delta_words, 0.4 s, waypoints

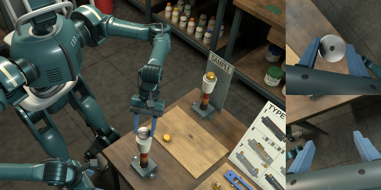R -163 1010 476, 43 86 27, 54 0 -84, 72. L 3 907 617, -12 86 -49, -97 -1 22, 48. Base. Camera 1168, 0 76 65, 100 0 0

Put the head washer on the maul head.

R right 0 cw 1 L down 9 near 1 tipaway 0 close 10 B500500500
